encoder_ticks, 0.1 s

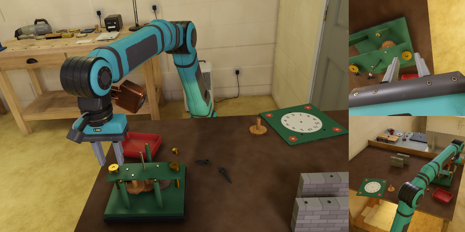R joints 10 21 66 0 93 165, 851 -135 1027, -1 0 -100, 9 -100 0, 37. Base. Camera 1335 164 1453, -83 -21 -51, -19 98 -10
2158,2286,2798,2049,3110,3927,37,0,0,2048

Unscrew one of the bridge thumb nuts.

2158,2284,2822,2049,3087,3928,37,0,0,2048
